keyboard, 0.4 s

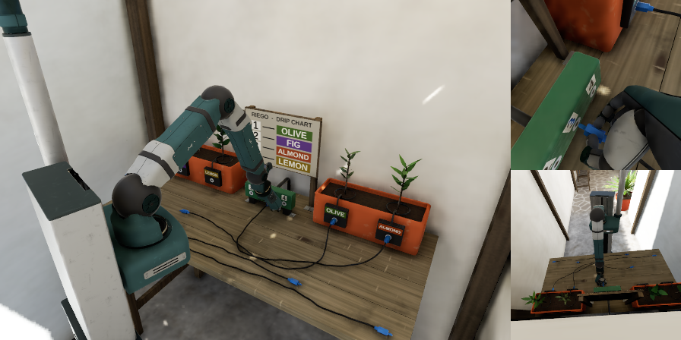R 43 795 1216, -21 68 70, 71 60 -37, 3, tips 18 33 107, 19 58 108, 6 45 62. Base. Camera 847, -1 46 89, 100 1 0

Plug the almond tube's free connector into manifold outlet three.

> d2 w3 x3
